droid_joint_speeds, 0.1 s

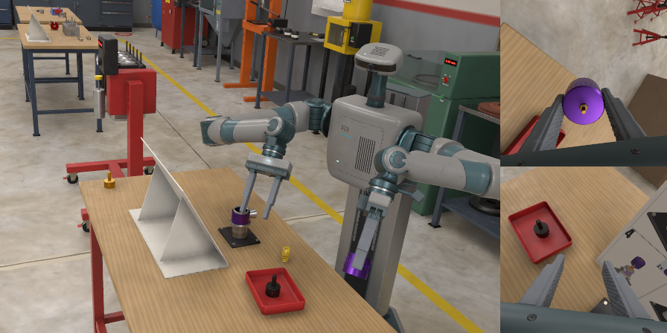R joints 85 19 -71 110 -123 92 62, 667 28 163, 56 22 -80, 37 -93 0, 60. L joints 109 57 -97 103 -106 80 164, 713 405 202, 53 13 -84, 73 43 53, 57. Torso joints 627. Base. Camera 1652 908 850, -68 -63 -38, -70 71 8

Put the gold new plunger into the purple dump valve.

[-0.02, 0.41, 0.11, 0.43, 0.07, 0.26, 0.32, 0.53, 0.00, 0.00, 0.00, 0.00, 0.00, 0.00, 0.00, 0.63, 0.000, 0.000, 0.000, 0.00]
